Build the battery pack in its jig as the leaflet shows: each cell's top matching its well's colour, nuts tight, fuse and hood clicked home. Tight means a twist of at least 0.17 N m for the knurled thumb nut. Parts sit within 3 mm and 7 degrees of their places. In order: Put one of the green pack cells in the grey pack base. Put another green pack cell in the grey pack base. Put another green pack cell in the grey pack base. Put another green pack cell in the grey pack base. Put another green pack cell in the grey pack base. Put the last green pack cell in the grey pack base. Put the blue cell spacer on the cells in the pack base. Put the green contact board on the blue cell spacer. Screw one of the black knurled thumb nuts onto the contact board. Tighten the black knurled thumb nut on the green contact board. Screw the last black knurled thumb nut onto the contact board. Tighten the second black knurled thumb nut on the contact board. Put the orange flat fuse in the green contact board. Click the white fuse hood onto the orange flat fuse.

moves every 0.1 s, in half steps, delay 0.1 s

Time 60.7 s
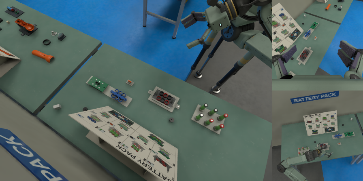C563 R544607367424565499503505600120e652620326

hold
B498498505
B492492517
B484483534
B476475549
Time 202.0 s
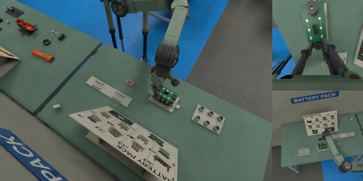C563 R522664338500600500444500417030e545607425

R500500500500386500485e501506498
R497500501500424500500
R500502500500470500500
R500500500
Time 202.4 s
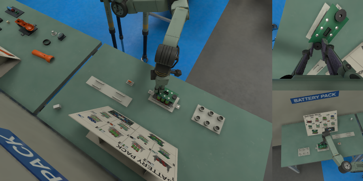C563 R522664338500600500505500400023e545609425

hold
hold
R500500500500500500490
hold
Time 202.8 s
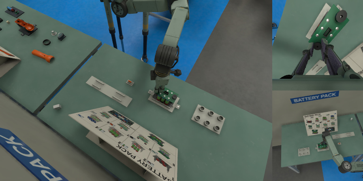C563 R522664338500600500506500400022e545609425

R500500500500508500500
R502500501500550500500
R502500501500594500500
R502500501500618500500
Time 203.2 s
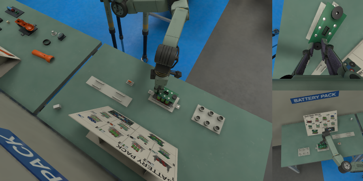C563 R522664338500600500483500402022e545609425

R502500501500620500500
R502500501500624500500
R502500501501622498500
R503502499501622498500
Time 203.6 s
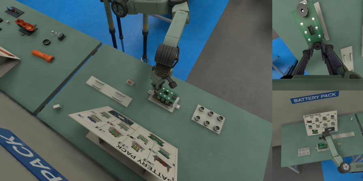C563 R522664338500600500414500449022e547614424

R503502499501624498500
R503502499500620500500
R503502499500622500500
R503502499501624498500
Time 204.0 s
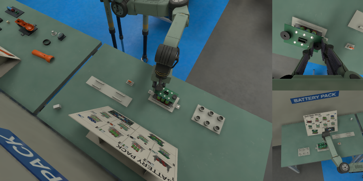C563 R522664338500600500405500532022e547617424

R501502498501618498500
R503502499500590500500
R503502499500560500500
R503502499500546500500
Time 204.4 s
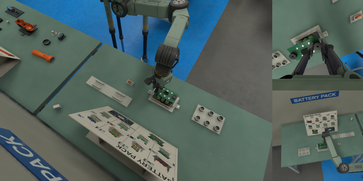C563 R522664338500600500451500587022e548620423

R501502498501540498500
R501502498498540499500
R501502498498546499500e501494503
R501502498500574500500e499486504
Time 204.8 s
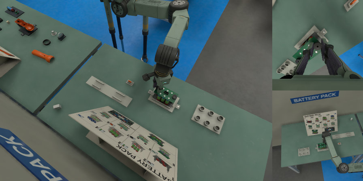C563 R522664338500600500479500598022e548621423

R501502498500604500500
R501502498498620499500
R501502498498622499500
R501502498500624500500e500502500
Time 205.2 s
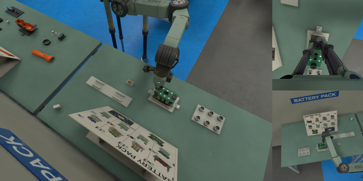C563 R522664338500600500548500588022e548620423

R501502498500616500500e498488503
R500502500498578499500
hold
R501500498500506500500
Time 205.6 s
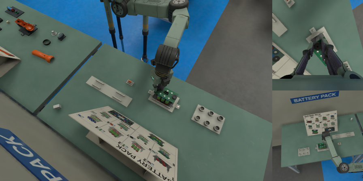C563 R522664338500600500592500540022e547620423

hold
hold
R500502500498452499510
R501502498500404500507
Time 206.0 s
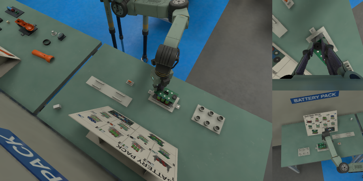C563 R522664338500600500591500542022e547620423

R503500499500380500500
R500500500500378500500
R499500502500378500500
R500500500499376502500
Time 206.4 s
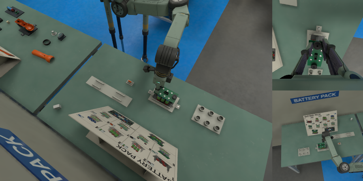C563 R522664338500600500530500595029e547617423

R500498500500376500500
R499498502500376500500
R499500502500378500500
R502500501500376500500
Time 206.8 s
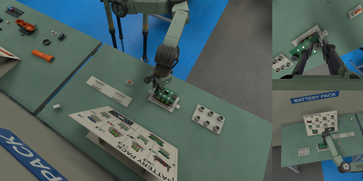C563 R522664338500600500445500584029e546613424

R500500500500380500500
R499498502500380500500
R499500502500376500500e499492504
R500500500500376500500
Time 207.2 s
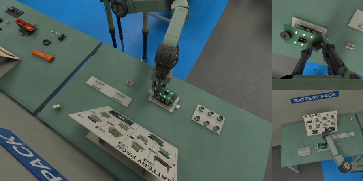C563 R522664338500600500401500513029e545608425

R500502500500376500500e502502501
R500498500500380500500e503506499
R499500502500380500500
R500500500500378500500e502504501
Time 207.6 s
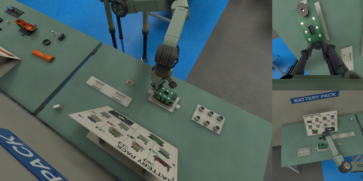C563 R522664338500600500426500433029e545608425

R498500499500374500500
R498500499500384500486e497496501
R500500500500426500500
R500500500500472500500
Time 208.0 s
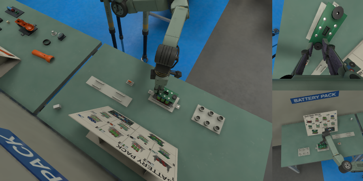C563 R522664338500600500500500400025e545607425

hold
R500500500
hold
R500500500500500500490
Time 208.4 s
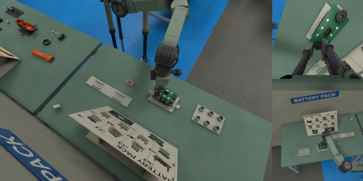C563 R522664338500600500506500400022e544607425

hold
R500500500500508500500
R500500500500548500500
R500500500500594500500
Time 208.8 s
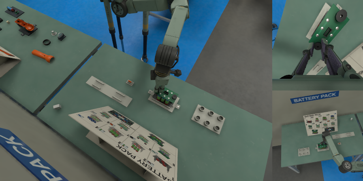C563 R522664338500600500501500400022e544607425

R500500500500620500500
R502500501500620500500
R502500501500622500500
R502500501500624500500
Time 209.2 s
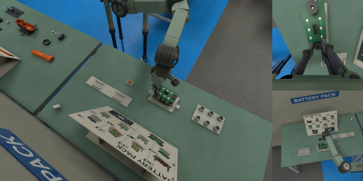C563 R522664338500600500427500431022e546611425

R500500500500622500500
R500502500500624500500
R500502500500622500500
R500502500500624500500
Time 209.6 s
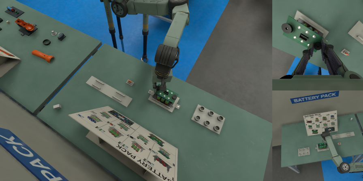C563 R522664338500600500401500512022e547615424

R500502500500622500500
R500502500500624500500
R500502500500622500500
R500502500500624500500
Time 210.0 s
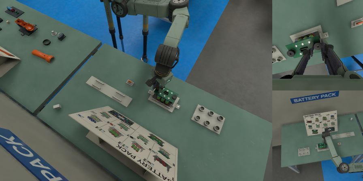C563 R522664338500600500445500583022e547619423

R500502500500622500500
R500502500500624500500e501496503
R500502500500622500500
R502500501500624500500
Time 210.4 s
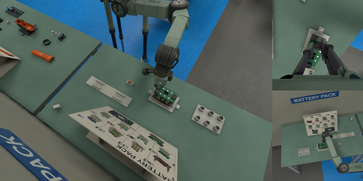C563 R522664338500600500528500596022e548621423

R500500500500624500500
R500502500500614500500
R500502500500576500500
R500500500500528500500
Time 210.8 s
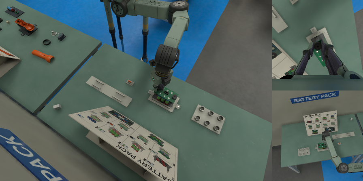C563 R522664338499600500590500544022e548622422

hold
hold
R502500501500452500510
R503500499500404500508
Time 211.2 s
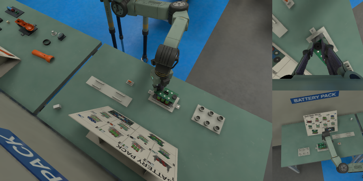C563 R522664338500600500591500542022e548622422

R503500499500380500500
R500500500500378500500
R499500502500376500500
R500500500500376500500
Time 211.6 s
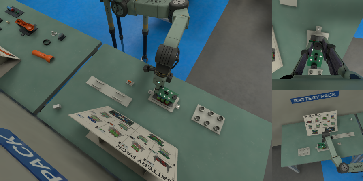C563 R522664338500600500530500595030e548620423

R500500500500376500500
R500498500500378500500
R500498500500378500500
R500500500500378500500
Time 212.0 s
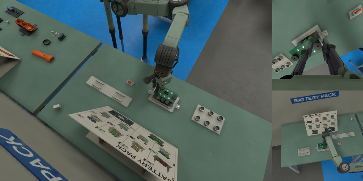C563 R522664338500600500445500584030e547616424

R500500500500380500500
R499500502500380500500e494472508
R499500502500378500500
R499498502500378500500
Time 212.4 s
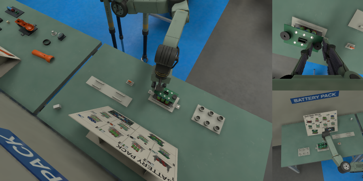C563 R522664338500600501401500512030e546612424

R500500500500378500500
R500500500498376499500e501498503
R500500500500376500500
R500500500500376500500
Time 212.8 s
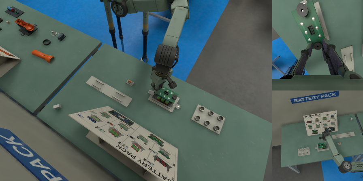C563 R522664338500600500427500432030e545608425

R500498500500378500500e500502500
R497500501500386500485
R500502500500426500500
R500500500500470500500
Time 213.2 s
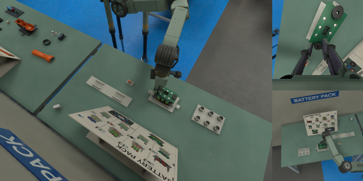C563 R522664338500600501500501400028e545608425

hold
R500500500
R500500500500500500500
hold
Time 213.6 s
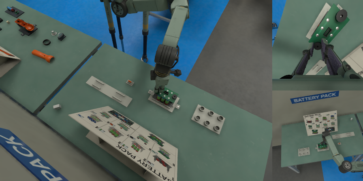C563 R522664338500600500505500400022e544607425

R500500500500500500490
R500500500500508500500e504508501
R500500500500548500500e507516500
R502500501500594500500
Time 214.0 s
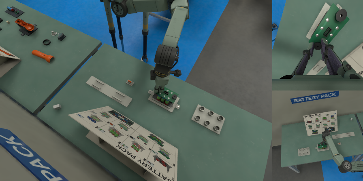C563 R522664338500600501500501400022e545608425

R502500501500616500500
R502500501500624500500
R502500501500624500500
R503500499500622500500
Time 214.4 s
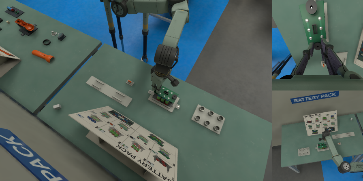C563 R522664338500600500427501431022e546612424

R503500499500624500500
R501500498500622500500
R500500500500624500500
R500500500500622500500
